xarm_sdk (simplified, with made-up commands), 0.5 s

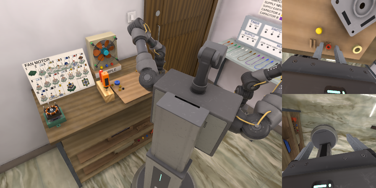R 342 -180 914, 0 0 -100, 0 -100 0, 110. L 415 403 853, 0 0 -100, 93 -37 0, 36. Base. Camera -587 -133 1762, 61 42 -67, 58 -81 2
right.set_servo_cartesian([341.9, -180.0, 913.9, -179.9, -0.1, 0.0])
right.set_gripper_position(850)
left.set_servo_cartesian([414.8, 403.1, 853.4, -180.0, -0.1, 68.2])
left.set_gripper_position(277)
base.move(0.0, 0.0, 0.0)

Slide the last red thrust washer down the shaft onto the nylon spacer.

right.set_servo_cartesian([341.8, -180.1, 914.1, -179.9, -0.1, 0.0])
left.set_servo_cartesian([414.3, 403.2, 853.0, -180.2, 0.1, 68.1])
left.set_gripper_position(77)
base.move(0.1, 0.0, 0.0)
